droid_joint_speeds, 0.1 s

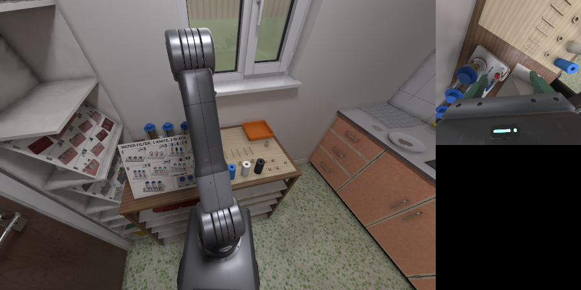R joints -17 41 74 0 65 57, 607 102 250, 0 -1 -100, -64 -77 1, 94. Torso joints 535. Base. Camera -88 3 777, 69 2 -72, 2 -100 0

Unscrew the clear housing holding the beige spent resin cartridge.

[-0.29, 0.35, -0.56, -0.02, 0.21, 0.60, 0.15, 0.000, 0.000, 0.000, 0.00]
